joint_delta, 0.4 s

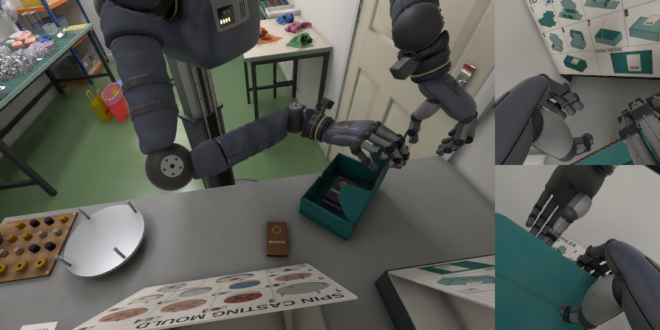R joints 36 27 -76 106 -49 -74 91, 574 -52 255, 80 -1 -60, 60 -1 80, 50, tips 15 14 124, 21 80 125, 4 80 125, -12 80 122, -28 83 109. L joints 88 18 -99 85 53 -69 77, 625 14 283, -2 0 -100, -100 2 2, 36, tips 15 -22 124, 21 -72 125, 4 -73 125, -12 -73 121, -27 -76 109. Torso joints 849. Base. Camera 601 -492 634, -49 50 -71, 77 64 -9

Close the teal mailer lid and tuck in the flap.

R500501501507502497495493t500505500i500495500m500495500r500495500l500496500 L500500500500500500500499t500500500i500500500m500501500r500500500l500500500 B500500500
